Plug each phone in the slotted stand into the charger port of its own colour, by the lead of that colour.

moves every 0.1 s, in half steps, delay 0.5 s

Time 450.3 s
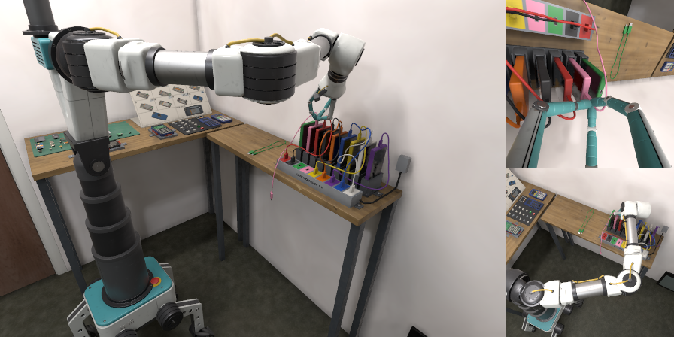C528 R559578500494582558477443579000t500497696i505504701m498506700e505520388

R498486505
R496486505
Rt500512496i473485486m522484487
Rt500510497i475487488m520486489
Rt500513495i473486486m522485487
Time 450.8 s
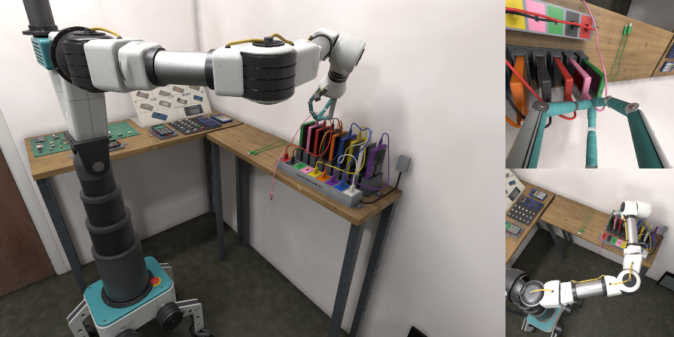C528 R559577500493582557477443579000t500497696i505503701m498505700e505519388

Rt500515494i470485484m525483485
Rt500516494i469484483m526483485
hold
hold
R496500498
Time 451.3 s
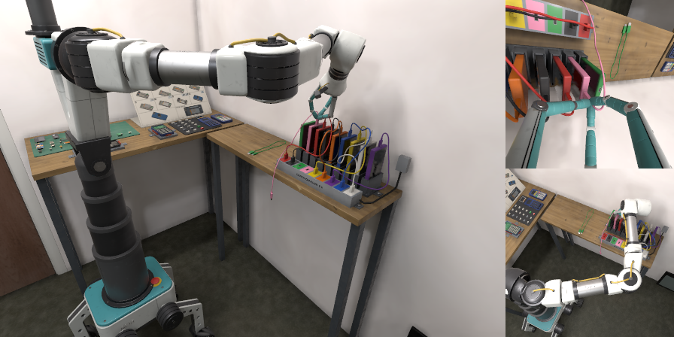C528 R559576501493583556477444580000t500495697i506501701m498503700e505519388

R496506498
R497510497
R497510497
R497512497t500512495i473486486m522485487
R496516498t500514495i470484485m524483486
R499520497t500515495i469484484m526482485
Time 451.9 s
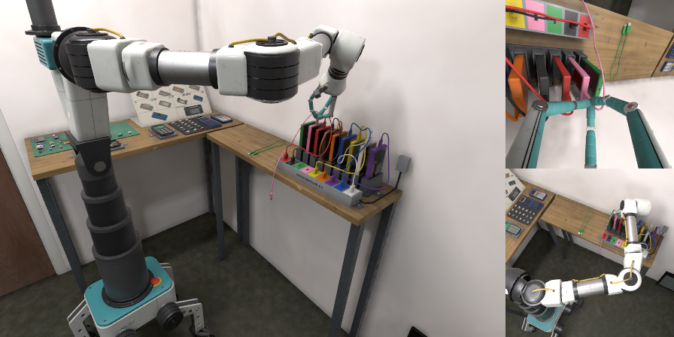C528 R559576501494583556477444580000t500495697i506501701m498504700e505519388

R499524497
R499528497
R499530497
R499530497
R501530498
